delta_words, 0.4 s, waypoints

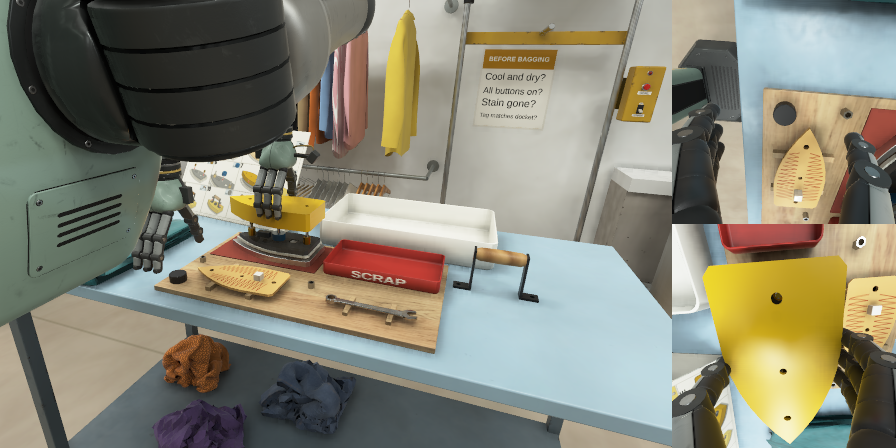R -120 277 865, 0 100 0, -32 0 -95, 107, tips 0 -64 145, 23 61 147, 0 60 147, -23 57 147. L -316 332 722, 1 100 -3, 32 2 95, 126, tips 0 76 145, 23 -74 147, 0 -74 147, -23 -74 146. Base. Camera 417, 1 35 94, 100 -3 0

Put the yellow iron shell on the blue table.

R right 28 down 1 near 17 close 15t500537500i500480502m500478501r500477500 L right 0 close 5t500492501i500507500m500507500r500508501 B500500500
